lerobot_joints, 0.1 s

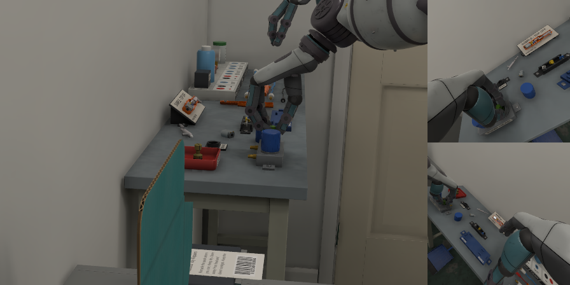R joints 112 69 -45 134 -105 98 -123, 593 -279 201, 0 0 -100, 100 0 0, 119, tips 21 -14 152, 30 130 154, 6 130 155. L joints 148 38 -111 114 68 -59 68, 749 32 62, 0 0 -100, -96 28 0, 6, tips 21 -43 152, 34 -68 154, 9 -70 154. Torso joints 283. Base. Camera 1140 1418 418, -18 -95 -27, -98 18 3
{"right_j1.pos": 112.1, "right_j2.pos": 68.7, "right_j3.pos": -45.1, "right_j4.pos": 133.6, "right_j5.pos": -104.7, "right_j6.pos": 98.4, "right_j7.pos": -123.1, "right_grip.pos": 100, "right_thumb_x.pos": 21.3, "right_thumb_y.pos": -13.6, "right_thumb_z.pos": 151.9, "right_index_x.pos": 30.0, "right_index_y.pos": 129.6, "right_index_z.pos": 153.6, "right_middle_x.pos": 5.7, "right_middle_y.pos": 130.3, "right_middle_z.pos": 154.5, "left_j1.pos": 148.2, "left_j2.pos": 38.2, "left_j3.pos": -111.3, "left_j4.pos": 114.0, "left_j5.pos": 68.1, "left_j6.pos": -58.8, "left_j7.pos": 68.4, "left_grip.pos": 5, "left_thumb_x.pos": 21.3, "left_thumb_y.pos": -42.9, "left_thumb_z.pos": 152.4, "left_index_x.pos": 34.0, "left_index_y.pos": -68.4, "left_index_z.pos": 154.2, "left_middle_x.pos": 9.1, "left_middle_y.pos": -70.3, "left_middle_z.pos": 154.0, "t1.pos": 282.9, "forward.pos": 0.0, "left.pos": 0.0, "turn_left.pos": 0.0}

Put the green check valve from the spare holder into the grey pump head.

{"right_j1.pos": 112.1, "right_j2.pos": 68.7, "right_j3.pos": -45.1, "right_j4.pos": 133.6, "right_j5.pos": -104.7, "right_j6.pos": 98.4, "right_j7.pos": -123.1, "right_grip.pos": 100, "right_thumb_x.pos": 21.2, "right_thumb_y.pos": -13.5, "right_thumb_z.pos": 151.9, "right_index_x.pos": 30.0, "right_index_y.pos": 129.5, "right_index_z.pos": 153.6, "right_middle_x.pos": 5.7, "right_middle_y.pos": 130.2, "right_middle_z.pos": 154.5, "left_j1.pos": 148.2, "left_j2.pos": 38.2, "left_j3.pos": -111.2, "left_j4.pos": 114.0, "left_j5.pos": 68.2, "left_j6.pos": -58.9, "left_j7.pos": 68.3, "left_grip.pos": 15, "left_thumb_x.pos": 21.3, "left_thumb_y.pos": -35.9, "left_thumb_z.pos": 152.4, "left_index_x.pos": 34.0, "left_index_y.pos": -78.5, "left_index_z.pos": 154.2, "left_middle_x.pos": 9.1, "left_middle_y.pos": -80.3, "left_middle_z.pos": 154.0, "t1.pos": 282.9, "forward.pos": 0.0, "left.pos": 0.0, "turn_left.pos": 0.0}
